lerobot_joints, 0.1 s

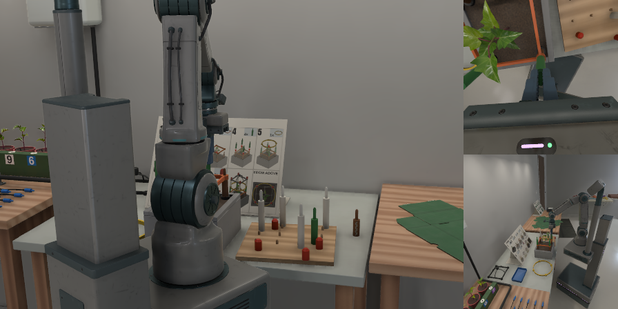R joints -21 2 20 124 -1 54 18, 333 231 995, 1 0 -100, 39 -92 0, 6. Torso joints 461. Base. Camera -651 -845 1367, 69 69 -24, 70 -71 -3
{"j1.pos": -20.6, "j2.pos": 1.8, "j3.pos": 20.1, "j4.pos": 123.7, "j5.pos": -1.0, "j6.pos": 54.4, "j7.pos": 18.2, "grip.pos": 6, "t1.pos": 460.6, "forward.pos": 0.0, "left.pos": 0.0, "turn_left.pos": 0.0}

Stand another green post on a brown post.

{"j1.pos": -20.6, "j2.pos": 1.7, "j3.pos": 20.1, "j4.pos": 123.6, "j5.pos": -1.0, "j6.pos": 54.5, "j7.pos": 17.7, "grip.pos": 22, "t1.pos": 460.9, "forward.pos": -0.2, "left.pos": 0.0, "turn_left.pos": 0.0}
